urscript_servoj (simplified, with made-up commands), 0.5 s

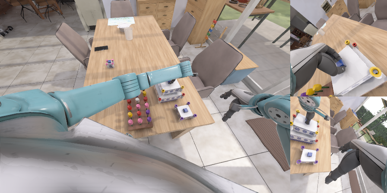R joints 30 41 -25 137 31 -104 45, 415 -227 289, 0 0 -100, 100 0 0, 96, tips 15 -12 123, 21 106 124, 4 106 125. L joints 61 -7 -62 49 8 -85 85, 599 36 162, 1 0 -100, -81 -58 -1, 21, tips 15 -30 124, 21 -65 125, 4 -66 125. Torso joints 390. Base. Head 22 57. Camera 108 26 672, 50 20 -84, 37 -93 0
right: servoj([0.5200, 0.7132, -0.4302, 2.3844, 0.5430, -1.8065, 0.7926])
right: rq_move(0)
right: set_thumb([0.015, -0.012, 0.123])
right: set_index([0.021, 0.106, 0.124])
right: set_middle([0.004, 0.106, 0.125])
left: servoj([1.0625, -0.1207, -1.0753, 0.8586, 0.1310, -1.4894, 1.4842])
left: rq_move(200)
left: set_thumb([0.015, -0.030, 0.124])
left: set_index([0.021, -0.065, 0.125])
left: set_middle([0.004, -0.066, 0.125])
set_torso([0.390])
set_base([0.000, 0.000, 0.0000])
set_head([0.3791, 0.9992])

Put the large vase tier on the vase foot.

right: servoj([0.5195, 0.7134, -0.4299, 2.3854, 0.5432, -1.8071, 0.7929])
left: servoj([1.0887, -0.1151, -1.1675, 0.8222, 0.2105, -1.4522, 1.5311])
left: rq_move(240)
left: set_thumb([0.016, -0.048, 0.118])
left: set_index([0.020, -0.052, 0.121])
left: set_middle([0.004, -0.060, 0.123])
set_base([0.000, 0.000, -0.0002])
set_head([0.3771, 0.9993])
